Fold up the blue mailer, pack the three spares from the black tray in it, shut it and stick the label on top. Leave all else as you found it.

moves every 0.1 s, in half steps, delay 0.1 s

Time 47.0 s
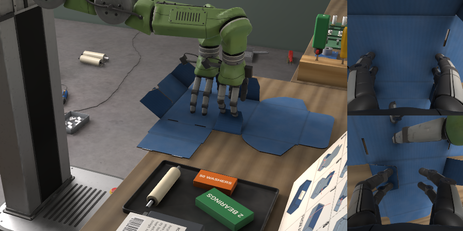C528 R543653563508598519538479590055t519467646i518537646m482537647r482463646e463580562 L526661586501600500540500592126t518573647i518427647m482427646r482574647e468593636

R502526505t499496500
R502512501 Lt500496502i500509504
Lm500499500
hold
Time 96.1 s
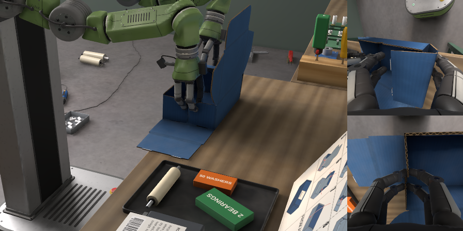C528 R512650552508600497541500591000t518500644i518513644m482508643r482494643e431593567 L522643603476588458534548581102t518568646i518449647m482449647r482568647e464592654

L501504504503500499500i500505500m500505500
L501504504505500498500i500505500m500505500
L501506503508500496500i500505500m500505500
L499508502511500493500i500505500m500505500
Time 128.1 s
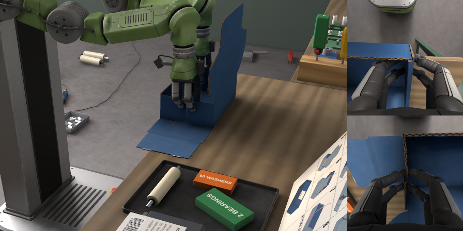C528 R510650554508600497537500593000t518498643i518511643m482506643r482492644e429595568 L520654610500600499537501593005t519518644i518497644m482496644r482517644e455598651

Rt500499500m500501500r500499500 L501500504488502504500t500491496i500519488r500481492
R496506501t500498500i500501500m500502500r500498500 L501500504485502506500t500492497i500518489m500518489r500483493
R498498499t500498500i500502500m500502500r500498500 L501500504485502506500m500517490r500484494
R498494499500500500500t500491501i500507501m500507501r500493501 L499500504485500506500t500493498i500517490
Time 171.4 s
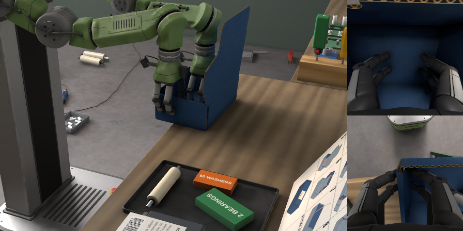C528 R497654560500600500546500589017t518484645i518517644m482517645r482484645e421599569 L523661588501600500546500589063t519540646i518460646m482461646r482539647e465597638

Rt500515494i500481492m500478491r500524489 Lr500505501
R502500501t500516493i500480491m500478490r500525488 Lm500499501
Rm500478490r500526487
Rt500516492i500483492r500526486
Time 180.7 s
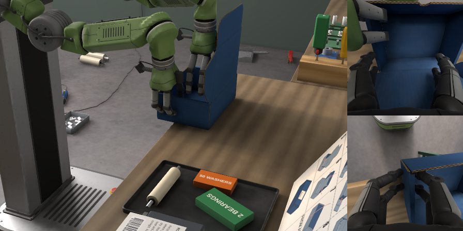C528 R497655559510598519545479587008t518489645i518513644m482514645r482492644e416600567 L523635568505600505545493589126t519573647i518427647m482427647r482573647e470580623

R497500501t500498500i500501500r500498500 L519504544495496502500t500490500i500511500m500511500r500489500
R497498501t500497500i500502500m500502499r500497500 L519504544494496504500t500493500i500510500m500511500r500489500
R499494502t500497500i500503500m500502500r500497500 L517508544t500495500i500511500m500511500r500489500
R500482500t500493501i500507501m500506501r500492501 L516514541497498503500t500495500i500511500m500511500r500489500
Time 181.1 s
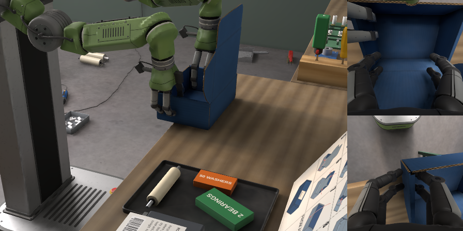C528 R497655558510598519545479587011t518488645i518515645m482516645r482490644e416600567 L526636575502600502543497590103t519560647i518441647m482440647r482559647e470582629

R501448498497494503500t500487501i500513501m500512501r500485502 L512524534497498503500t500494500i500511500m500511500r500489500e504524520
R503414492494490504500t500482501i500518501m500518501r500480502 L506534525t500493500i500504500m500504500r500496500
R500406470t500480501i500521501m500520501r500478502 L502540520t500492500i500504500m500504500r500496500
R492420442500496500500t500480501i500521501m500521501r500478501 L497544514t500492500m500503500
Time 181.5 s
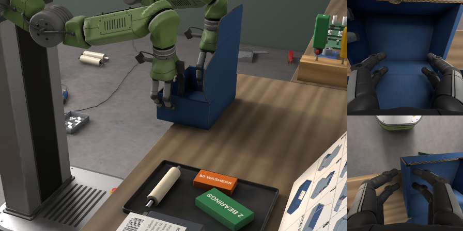C528 R497645558508598517542481589036t518475646i518526646m482526646r482477646e419596567 L529641582500600500542500591084t519553647i518453647m482452647r482547647e471586633

R487448413504498499500t500481500i500521500m500520500r500479500 L492544512t500498500i500510499m500511499r500489499
R485474396505500498500t500481500i500520500m500520500r500479500 L487544513t500502500i500501500m500501500r500499500
R484490387505500498500t500482500i500519500m500519499r500480500 L484540516t500501500i500501500m500501500r500499500
R486498387505500498500t500483500i500519500m500519499r500481500 L480538516t500497499i500497500m500496500r500504500
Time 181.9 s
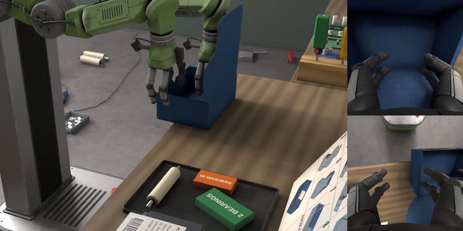C528 R496633541509598519541479589085t518450647i518551647m482551647r482451647e422589561 L528650585500600500542500591073t519548647i518458647m482459647r482541646e469591635

R500498388505500498500t500481500i500517500m500517500r500481500 L476536519
R518500392504500499500t500487500 L477534518
R547498404502500501500m500505500 L485530514i500499500
R575498422501500503500 L493526508
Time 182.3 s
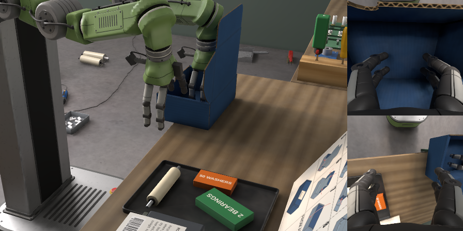C528 R496633518510597524540474588126t518427647i518573647m482573647r482427647e429586549 L523658588500600500542500591073t519545646i518456647m482455647r482545647e465596639

R596498446501500504500 L498524506503500499500
R601496475501500504500 L498522506
R586496527 L497522508
R560498573 L497522508
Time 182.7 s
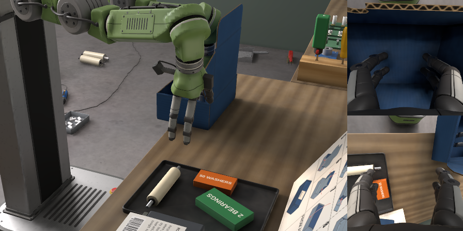C528 R513633506506596527541473587126t518426647i518574647m482574647r482426647e448577535 L523661589501600500542500591073t519545646i518455646m482455646r482545646e464597639

R515502579497502497500
R477500556498502495500 Lm500500501r500500501
R456502536498500495500 Li500500502
R455502533498500495500
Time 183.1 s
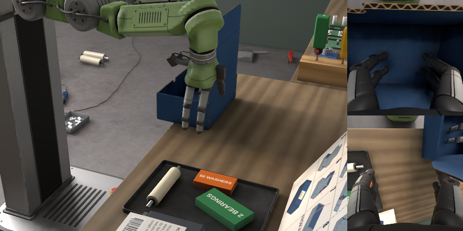C528 R518633518508596525541474587126t518426647i518574647m482574647r482426647e447579542 L523661589501600499542500591074t519545646i518454646m482454646r482544646e464597639

R459502541
R461502552499500497500 Li500500502
R465506566498498495500i500502499 L497522508504498499500m500500501
R470510576498498493500
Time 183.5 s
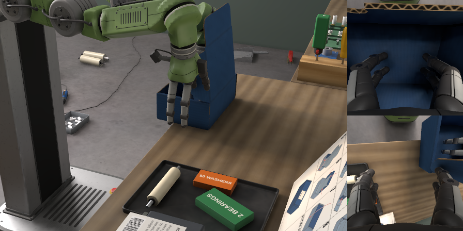C528 R509633526511597523541474587126t518426647i518572647m482574647r482426647e436585550 L523661589501600499542500591074t519545646i518455646m482455646r482545646e464597639

R482512578497500490500
R499514571495502490500i500504498 Lr500501501
R529514558494502485500i500502499
R554512541491502482500i500501500m500507498
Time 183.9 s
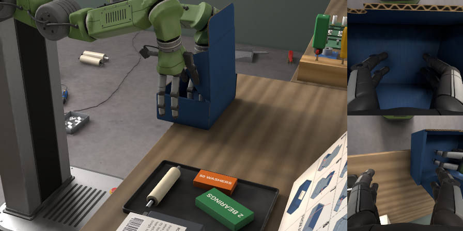C528 R504635541518596520540474588126t518426647i518574647m482569648r482426647e425591560 L523661589501600499542500591074t519545646i518455646m482455647r482545646e464597639

R563508519493500485500i500499501
R559504501496500488500m500507497
R550500490m500505498 Lm500501500
R539500486m500505498
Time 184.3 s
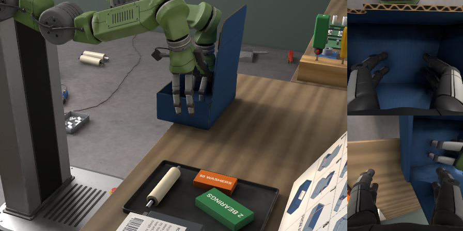C528 R516637546528595516537474589126t518426647i518575647m482573647r482426647e428594562 L523661589501600499542500591074t519545646i518454647m482455647r482544647e464597639

R524498491m500504498 Li500501501r500502500
R504498499500502500500
R468494508504500508500
R433490515507500517500 Lr500502501
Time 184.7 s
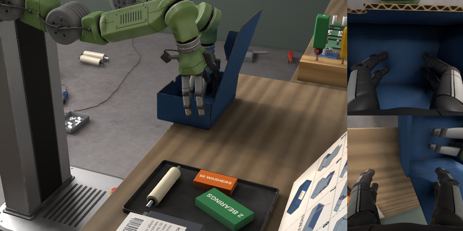C528 R520637544529594516537474589126t518426647i518574647m482575646r482426647e432593560 L523661589501600499542500591074t519545646i518455646m482455647r482545646e464597639

R415486509511498525500
R418484498512496527500m500501500
R448490493510498520500m500499501 Li500501502
R480496497
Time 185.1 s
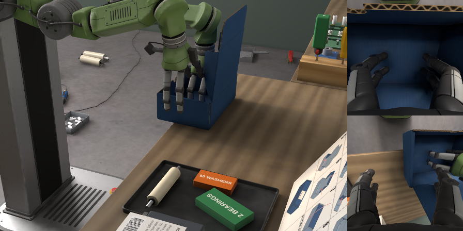C528 R505634546516596522539474588126t518426647i518574647m482577645r482426647e426589561 L523661589501600499542500591074t519545646i518455646m482455647r482544647e464597639

Rm500498501 Lm500501500r500503501
Rm500498501e508514496
hold
Rm500498500
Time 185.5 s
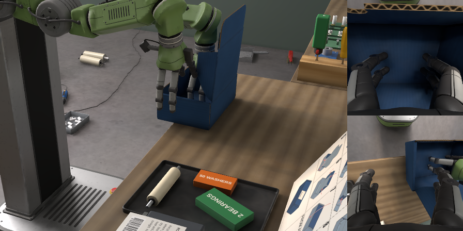C528 R503634545512596524540474588126t518426647i518574647m482576646r482426647e426588560 L523661589501600499542500591074t519545646i518455647m482455647r482544647e464597639

Re505506498
Lm500499500r500503500
hold
R496500492499500502500 L495518502503498499500t500503500i500498501m500497500r500507500
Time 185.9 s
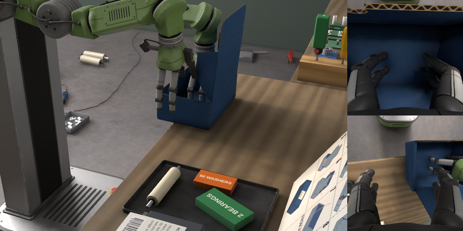C528 R502634545511596524540474588126t518426647i518574647m482573647r482426647e426589560 L523661589501600500542500591074t519545646i518455647m482455647r482544647e464597639

R484494459492498510500 L489492488493498496500t500509500i500491501m500491500r500514500
R471490425489498515500m500501500 L488472468484498490500t500514500i500483500m500486500r500521499
R466490408487498514500 L501472441478498478500t500517500i500479499m500483500r500523498
R465492404485498512500 L516486423481498470500t500515501i500481499m500482500r500516499
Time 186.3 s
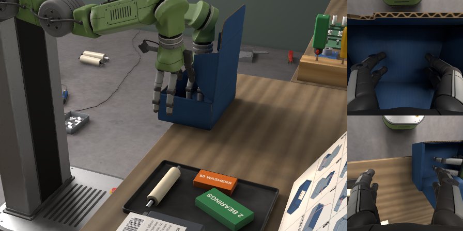C528 R500633537505598520541480589126t518426647i518574647m482574646r482426647e428587558 L522659586503600494541504591089t519553646i518447648m482448647r482557647e462597641

R468498402485498507500 L524498411484498473500t500514501i500485499m500484500r500511500
R470502401486500504500 L528498404487498481500r500504501
R473508400487500500500 L526500410491498490500t500506500i500497500
R475506401485500499500 L522496417492500497500t500502499m500499500
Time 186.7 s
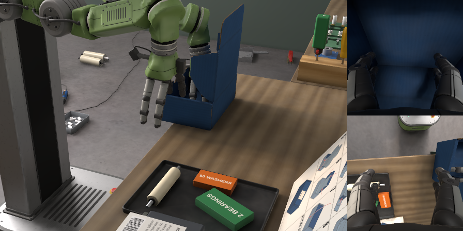C528 R493632516500599511541490591126t518426647i518574647m482574646r482426647e430585551 L527657568520596483541507591126t519572647i518427647m482427647r482575646e462599635

R474506402485500499500 L518494422494500500500t500501499
R477504412485500499500 L515492425494500500500
R485502446 L516494427493498502500
L516494427493498502500
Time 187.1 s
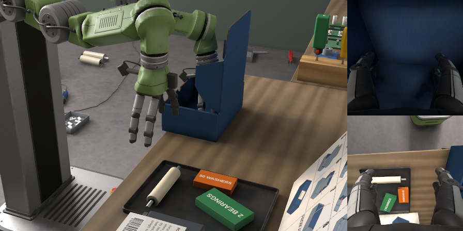C528 R489634495500600502541498591126t518426647i518574647m482574646r482426647e431587544 L532657551521596479540511591126t519573647i518426647m482426647r482574647e469593623

L516494427493498502500
L515494437
L508494463496500501500
hold
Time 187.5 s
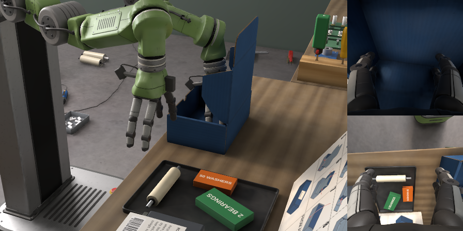C528 R488634493500600500541499591126t518426647i518574647m482574646r482426647e431588543 L535656536520595476539515591126t519574647i518427647m482426647r482574647e476583611

L497498501
hold
hold
hold
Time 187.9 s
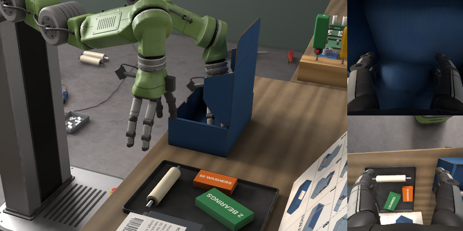C528 R488634493500600500541500591126t518426647i518574647m482574646r482426647e431588543 L536656534520595475539516591126t519574647i518427647m482426647r482574647e477582610

hold
R497498503 L499498504
L498498506
hold
hold
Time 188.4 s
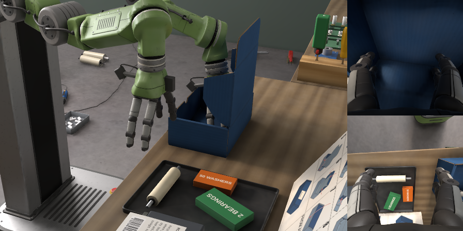C528 R488634493500600500541500591126t518426647i518574647m482574646r482426647e431588543 L536656534520595475539516591126t519574647i518427647m482426647r482574647e477582610

R499498504500504500500t500501500m500499500r500501500 L497496509t500499500m500501500
R496500507500516500500t500506500i500494500m500494500r500506500e502514501 L488490540508500503500t500493500i500506500m500506500r500494500
R492502510500530500500t500512500i500488500m500488500r500512500 L478484571515500507500t500488500i500511500m500512500r500488500
R492502512500538500500t500511500m500488500 L468468563523498514500t500489500i500511500r500489500
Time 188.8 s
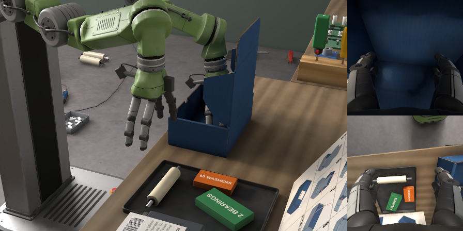C528 R488635494500600501547499588125t518430647i518570648m482570647r482430647e431589543 L534655539519596478539513591123t519569647i518430647m482430647r482570647e476583612

R491502514500540500500t500509500i500491499m500489500r500510499 L461454540529498520500t500491500i500510499m500510499r500490499
R494502513500540500500t500506499i500490499m500489499r500510499 L453434526530500525500t500494500i500510499m500510499r500489499
R494506511500538500500t500505500i500490500m500489500r500511500 L449426531525500527500t500495500i500511500m500511500r500489500e511448480
R494502511500538500500t500505500i500489500m500488500r500512500 L460426554518500527500t500495500i500512500m500512500r500488500e508470507
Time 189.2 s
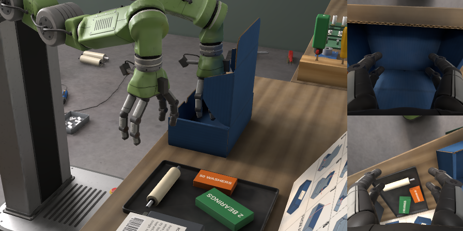C528 R486635496500600500571499571099t518442647i518556647m482555646r482444647e429589545 L526645547505600496538502593097t519557647i518444646m482444647r482556646e475577612

R491502514500540500500t500507500i500488500m500488500r500512500 L481438580513500523500t500494500i500512500m500512500r500487500
R490500516500540500500t500508500i500489500m500495500r500510500 L506464601508502520500t500493500i500512500m500512500r500488500
R490504516500540500500t500508500i500496500m500495500r500505500e496510505 L525488612507500515500t500492500i500512500m500512500r500488500
R494500511500538500500t500508500i500496500m500497500r500503500 L533500613507500511500t500492500i500505500m500505500r500495500
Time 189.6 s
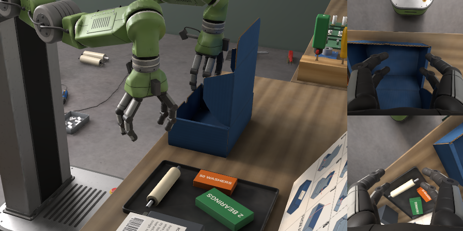C528 R485636498500600501588499548078t518450647i518543647m482544646r482457647e427588547 L523634564490599503538501593076t519550647i518458647m482458647r482541647e476574618

R494504511499538502500t500497500i500498500m500498500r500502500 L534506611506500508500t500491500i500505500m500505500r500495500
R494502511500540500500t500504500i500487499m500488499r500513499 L528508611t500491500i500504500m500504500r500497500
R492504512500540500500t500501500i500499500m500499500r500501500 L520510615502500505500t500499500i500501500m500501500r500499500
R489502513500538500500t500505500 L514512615t500494499i500512498m500512498r500488498
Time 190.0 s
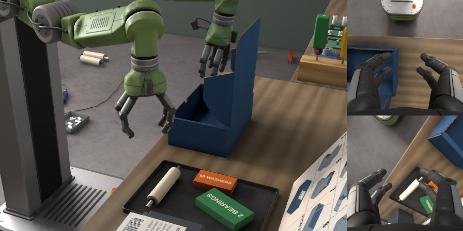C528 R484637500500600500598500521067t518454647i518537647m482538646r482464646e426589549 L529636587486599505537500593059t519539647i518464647m482464647r482536647e477576630

R491502514500538500500t500500499i500504500m500503500r500496500 L511514616t500498500i500501500m500501500r500499500
R494502513500540500500t500503500i500503500m500502500r500497500 L509516615t500495500
R494504511500540500500 L508516615
R492504510500538500500 L506516614
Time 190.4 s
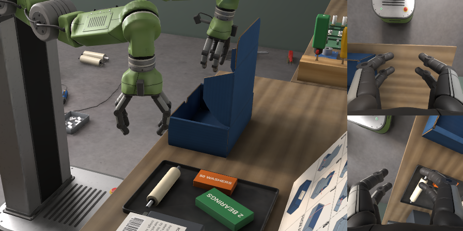C528 R482638502500600500600500493068t518457647i518540647m482540646r482460647e424588551 L531639610484599506537501593053t519536647i518467647m482467647r482533646e474581642

R492502512500538500500m500501500 L506516614
R492502512500540500500 L506516614
R492502510500538500500 L504514605
R496502507500524500500 L502510568
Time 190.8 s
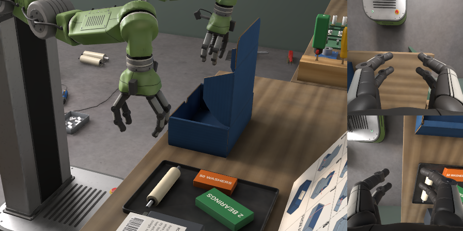C528 R481639504500600500594500465067t518459647i518541647m482541646r482459647e422587553 L533642634484599506538501593053t519535647i518466647m482466647r482534647e469585652

R497500503
hold
R498500499 L499498497
hold
